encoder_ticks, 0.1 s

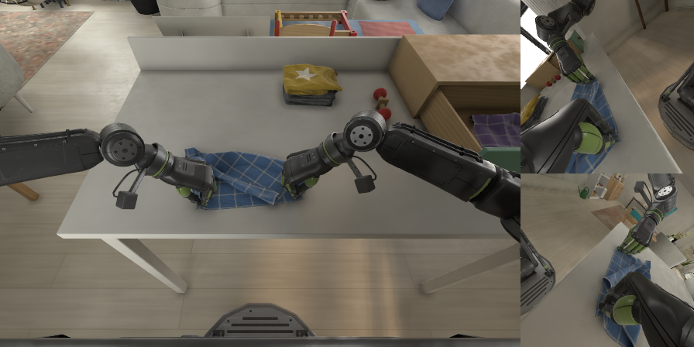R joints 57 44 -69 106 89 -64 -40, 406 -89 865, 1 0 -100, -4 100 0, 0, tips 12 46 123, 21 47 125, 4 50 125, -13 47 122, -28 49 109. L joints 84 57 -105 114 101 -41 -38, 384 138 866, 0 0 -100, -10 100 0, 0, tips 13 -37 126, 18 -51 125, 4 -48 126, -12 -47 122, -27 -49 109. Torso joints 418. Base. Head 0 54. Camera 94 0 1378, 59 0 -81, 0 -100 0
2694,2551,1268,3253,3063,1324,1589,0,12,46,123,21,47,125,4,50,125,-13,47,122,-28,49,109,3003,2693,850,3343,3200,1584,1611,0,13,-37,126,18,-51,125,4,-48,126,-12,-47,122,-27,-49,109,418,0,0,2048,2048,2662

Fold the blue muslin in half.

2693,2550,1267,3250,3062,1324,1587,0,18,72,111,19,32,117,5,42,122,-13,47,122,-28,49,109,2999,2692,849,3340,3201,1587,1606,0,19,-72,110,20,-34,119,5,-39,121,-12,-47,122,-27,-49,109,418,0,0,2048,2048,2662
